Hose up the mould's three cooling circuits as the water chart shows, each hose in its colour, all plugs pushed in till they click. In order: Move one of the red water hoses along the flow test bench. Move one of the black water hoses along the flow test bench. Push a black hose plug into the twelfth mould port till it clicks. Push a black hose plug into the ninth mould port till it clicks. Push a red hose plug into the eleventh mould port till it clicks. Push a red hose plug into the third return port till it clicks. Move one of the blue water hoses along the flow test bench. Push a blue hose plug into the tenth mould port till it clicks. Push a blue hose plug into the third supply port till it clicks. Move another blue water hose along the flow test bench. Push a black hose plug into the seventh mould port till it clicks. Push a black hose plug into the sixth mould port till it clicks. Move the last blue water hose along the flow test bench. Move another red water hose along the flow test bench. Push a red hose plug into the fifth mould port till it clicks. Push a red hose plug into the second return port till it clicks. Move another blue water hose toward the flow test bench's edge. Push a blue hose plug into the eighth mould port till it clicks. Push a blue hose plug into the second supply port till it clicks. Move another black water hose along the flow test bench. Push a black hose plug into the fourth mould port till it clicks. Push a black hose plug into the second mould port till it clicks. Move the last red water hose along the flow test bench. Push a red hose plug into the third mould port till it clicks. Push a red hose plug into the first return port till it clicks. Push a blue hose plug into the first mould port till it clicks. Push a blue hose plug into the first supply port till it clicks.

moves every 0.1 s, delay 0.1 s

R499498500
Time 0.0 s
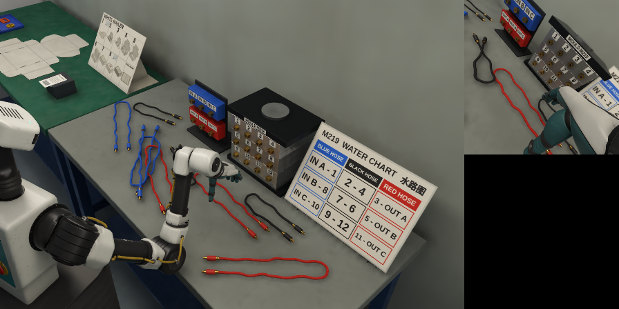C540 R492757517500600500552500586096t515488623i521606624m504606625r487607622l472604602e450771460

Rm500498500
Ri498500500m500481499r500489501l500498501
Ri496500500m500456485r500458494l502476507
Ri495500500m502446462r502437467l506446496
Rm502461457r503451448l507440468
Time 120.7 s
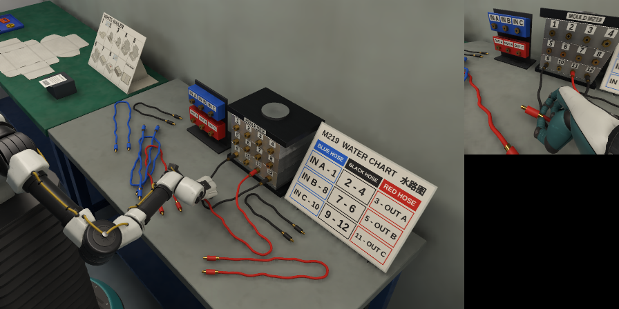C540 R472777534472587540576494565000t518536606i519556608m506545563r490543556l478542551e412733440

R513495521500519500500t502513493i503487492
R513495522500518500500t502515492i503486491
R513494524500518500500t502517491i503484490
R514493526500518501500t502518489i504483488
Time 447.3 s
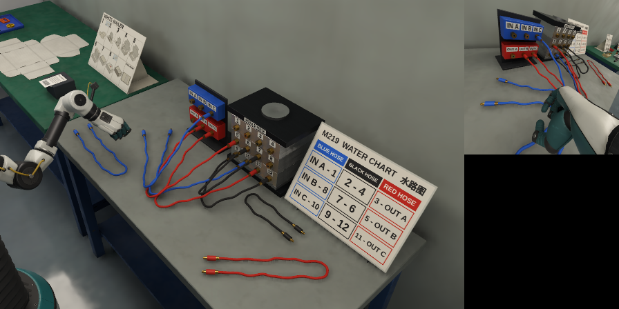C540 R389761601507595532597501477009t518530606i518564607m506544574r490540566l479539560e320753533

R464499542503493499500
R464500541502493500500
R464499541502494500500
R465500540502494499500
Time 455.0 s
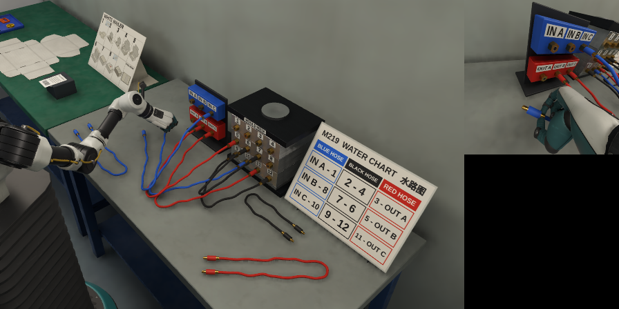C540 R434770627504593536599500488000t518535606i519556607m506545562r490542556l478541551e370745544

R511449486494505501500t502513493i503488493
R518456479493506501500t502515492i503486492
R525464472493507501500t502516491i503485491
R531474466493508501500t502517490i504484490
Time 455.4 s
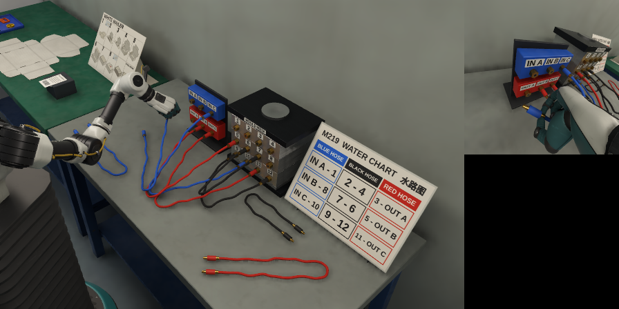C540 R442753619505596527598500480000t518536606i519555607m506545562r490543556l478542551e376739547

R533481463494508501500t502518489i504483489
R534486462494508501500
R534488461494509501500
R533491462495509502500
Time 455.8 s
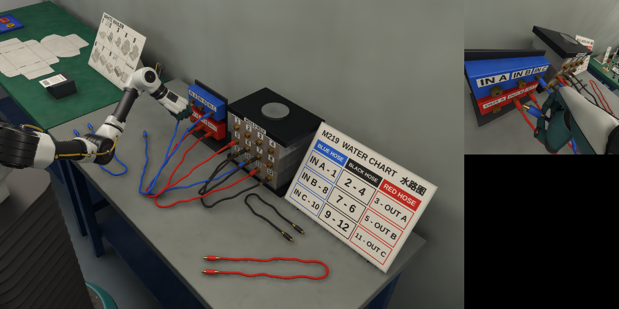C540 R456747603506598518595500468000t518536606i519555607m506545562r490543556l478542551e388737543

R533493461497509501500
R534494460498509500500
R534496460499508500500
R534497460501509499500
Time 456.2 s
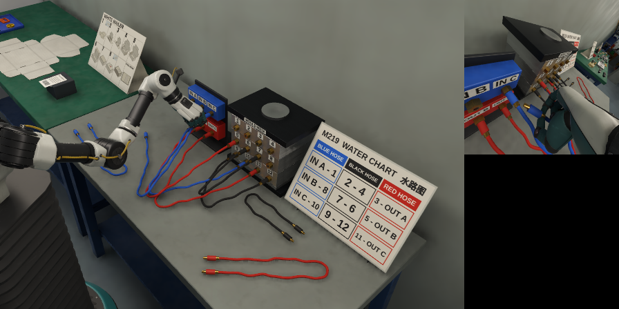C540 R471745586507599514590500456000t518536606i519555607m506545562r490543556l478542551e400736535

R533498460502509499500
R534498460503509498500
R533499460505509497500
R533500460506509496500
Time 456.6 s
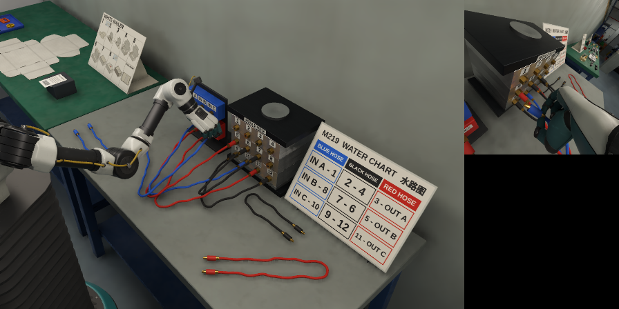C540 R486746569512598518583500445000t518536606i519555607m506545562r490543556l478542551e411737522

R533500460506508495500
R532501460506507494500
R532502460507508494500
R532505460507508494500
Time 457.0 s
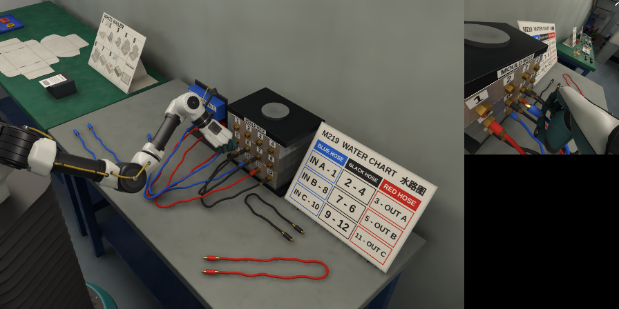C540 R501747553522594525576500435000t518536606i519555607m506545562r490543556l478542551e420736504

R532507460507508493500
R530514463507507493500
R525523470507506493500
R521530480506505494500
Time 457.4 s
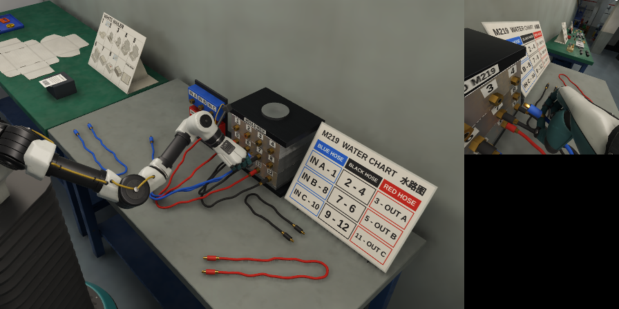C540 R514754538533589532569500428000t518536606i519555607m506545562r490543556l478542551e424733486

R518531491504504495500
R514524501502502497500
R511515505
R507506505
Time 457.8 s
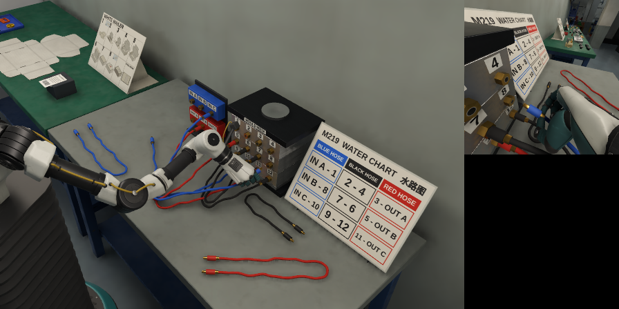C540 R521765537538586534566500425000t518536606i519555607m506545562r490543556l478542551e422736490

R503502503
hold
hold
hold
R499498500
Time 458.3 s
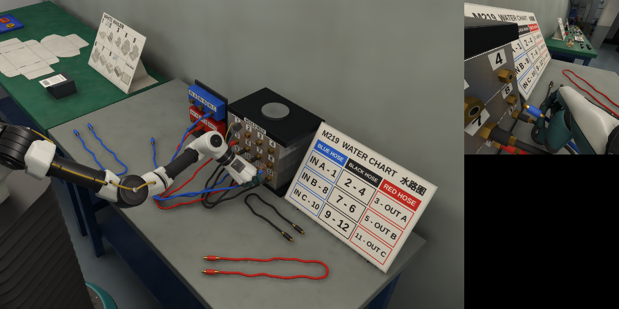C540 R522766538539586534566500425000t518536606i519555607m506545562r490543556l478542551e422736492

hold
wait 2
R503498502
R506499504
R505498506
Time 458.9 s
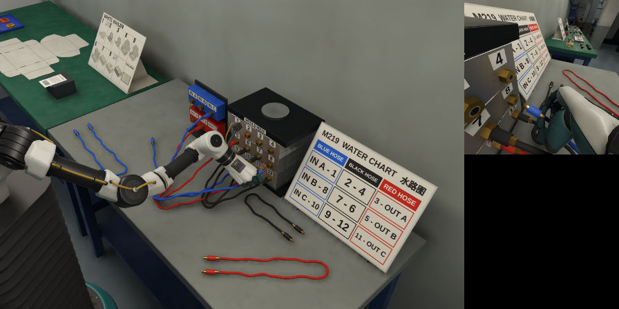C540 R523766538539586534566500425000t518536606i519555607m506545562r490543556l478542551e422736495

R503498505
R502497502
hold
hold
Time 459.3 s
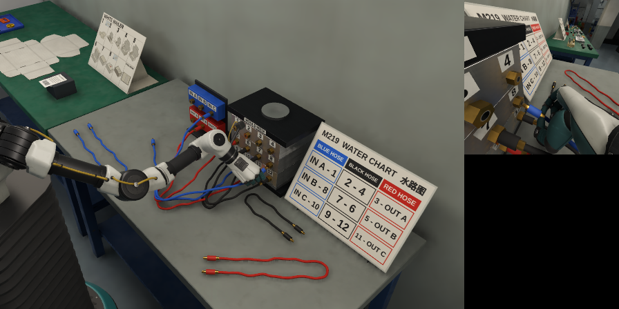C540 R525766540538586534566500425000t518536606i519555607m506545562r490543556l478542551e422735498

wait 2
R500497500
R501496500
R501496501
R502496502
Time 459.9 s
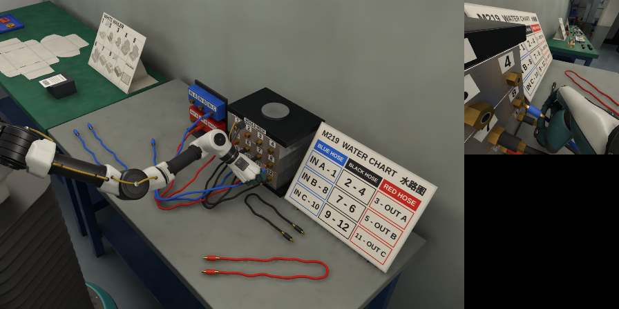C540 R526766540539586534566500425000t518536606i519555607m506545562r490543556l478542551e422735499

R502497502
R502497503
R502497502
R502496502
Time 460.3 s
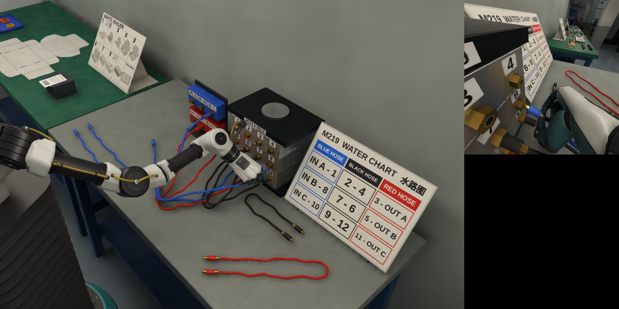C540 R526766541538586534566500425000t518536606i519555607m506545562r490543556l478542551e422734501

R502493501
R502489501
R502486501
R502485501
